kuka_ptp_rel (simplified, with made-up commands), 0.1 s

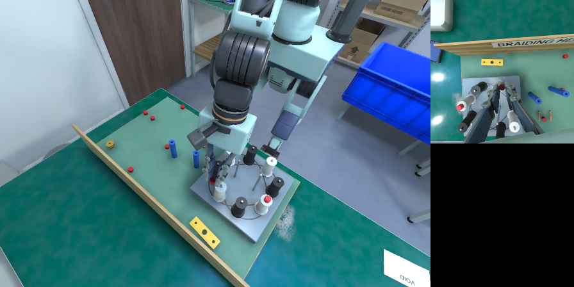R joints -6 39 7 103 -10 27 7, 574 111 159, 20 4 -98, 22 -98 0, 15. Torso joints 308. Base. Camera 760 233 589, -49 -34 -80, -63 77 6

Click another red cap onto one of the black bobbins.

PTP_REL {A1 -1.77, A2 -1.87, A3 0.45, A4 2.46, A5 -0.85, A6 -0.57, A7 0.94}
GRIP(0.0)
